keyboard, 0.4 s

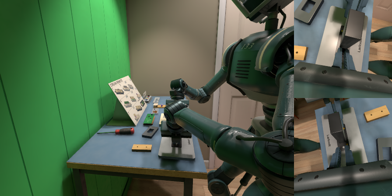R 129 313 691, -12 81 -57, -98 0 20, 13. L 109 342 596, 12 82 57, 98 -1 -20, 8. Base. Camera 381, -1 25 97, 100 4 0

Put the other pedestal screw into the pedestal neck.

L> f1 x1
